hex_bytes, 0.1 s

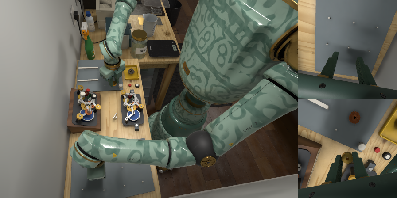R -96 654 506, -1 100 -1, 68 1 73, 24. L -96 632 116, 0 100 0, 16 0 -99, 40. Base. Camera 731, 10 84 54, 99 -12 0

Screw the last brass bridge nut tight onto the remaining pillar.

73E7597AD80E7F3569E11800800800800800800A23800800800
